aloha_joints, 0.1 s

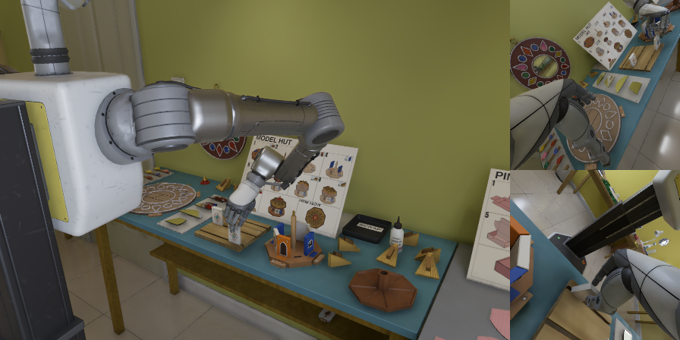R joints 76 41 -109 77 -41 65 24, 508 -95 78, 4 33 -94, -99 10 0, 11, tips 15 31 134, 16 70 135, 7 47 80, -11 43 71. L joints 98 101 -134 130 58 -14 29, 498 403 222, 0 0 -100, -82 57 0, 104, tips 9 10 133, 25 -112 135, 6 -113 135, -11 -113 131. Torso joints 774. Base. Camera -396 -704 650, 81 48 -33, 50 -86 -3
[1.718, 1.756, -2.337, 2.264, 1.006, -0.250, 0.505, 1.00, 0.009, 0.010, 0.133, 0.025, -0.112, 0.135, 0.006, -0.113, 0.135, -0.011, -0.113, 0.131, 1.320, 0.714, -1.909, 1.347, -0.717, 1.139, 0.423, 0.11, 0.015, 0.031, 0.134, 0.016, 0.070, 0.135, 0.007, 0.047, 0.080, -0.011, 0.043, 0.071, 0.774, 0.000, 0.000, 0.000]

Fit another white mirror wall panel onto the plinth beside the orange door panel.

[1.718, 1.756, -2.337, 2.264, 1.006, -0.250, 0.505, 1.00, 0.009, 0.010, 0.133, 0.025, -0.112, 0.135, 0.006, -0.113, 0.135, -0.011, -0.113, 0.131, 1.320, 0.714, -1.909, 1.347, -0.717, 1.138, 0.423, 0.06, 0.015, 0.034, 0.134, 0.016, 0.066, 0.135, 0.007, 0.047, 0.080, -0.011, 0.043, 0.071, 0.774, 0.000, 0.000, 0.000]
